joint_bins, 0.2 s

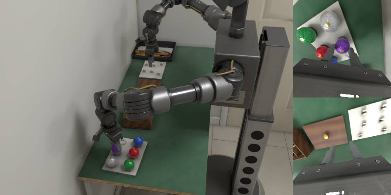R joints 111 36 -119 111 -69 10 -18, 496 -270 153, 0 0 -100, 2 -100 0, 45. L joints 99 40 -122 88 -63 16 7, 539 344 66, -9 -11 -99, 76 -65 0, 44. Torso joints 708. Base. Camera 140 1292 1120, 19 -77 -61, -98 -22 -4

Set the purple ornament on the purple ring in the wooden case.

128 128 128 128 128 128 128 104 137 129 131 134 120 132 131 98 128 128 128 128
